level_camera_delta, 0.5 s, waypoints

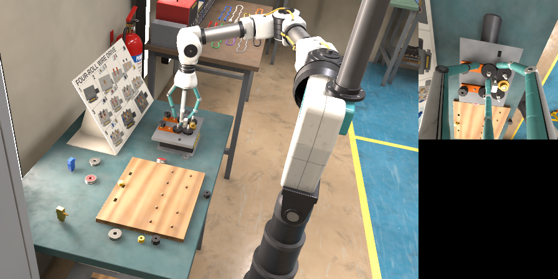R -1 829 1312, 0 100 0, 85 0 -52, 46, tips 0 -30 199, 26 15 199, -25 15 199. Camera 918, 7 57 82, 99 -12 0

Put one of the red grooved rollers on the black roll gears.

R496473496500500500501t500501500i500500500m499500500
